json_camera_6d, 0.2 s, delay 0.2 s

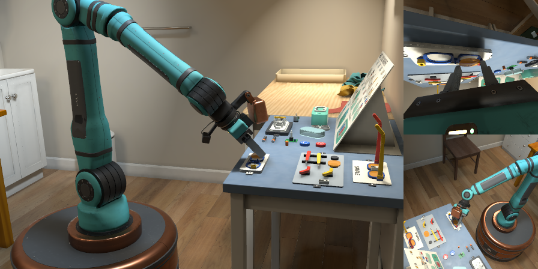R 162 46 1297, 66 67 34, -21 -26 94, 44. Camera 432, -3 -96 -27
{"arm": {"position": [0.162, 0.046, 1.297], "rotation": [-0.717, 0.696, 0.031, -0.213, -0.262, 0.941], "gripper": 0.044}}

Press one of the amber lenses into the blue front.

{"arm": {"position": [0.162, 0.053, 1.299], "rotation": [-0.720, 0.693, 0.029, -0.213, -0.261, 0.941], "gripper": 0.041}}
